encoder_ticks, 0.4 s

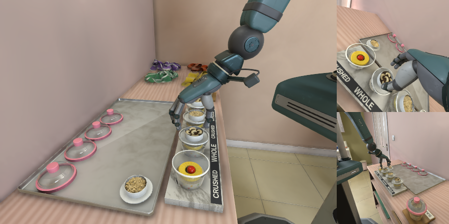R joints -73 19 139 -15 0, 167 413 117, 0 0 -100, 29 96 0, 60, tips 15 9 124, 22 84 125, 4 84 125. Torso joints 699. Base. Camera -215 596 375, 85 -25 -46, -30 -95 -2
1213,2266,3631,1872,2049,60,15,9,124,22,84,125,4,84,125,699,0,0,2048

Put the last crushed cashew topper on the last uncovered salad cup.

1144,2338,3486,1947,2047,66,15,6,124,22,87,125,4,87,125,699,0,0,2048
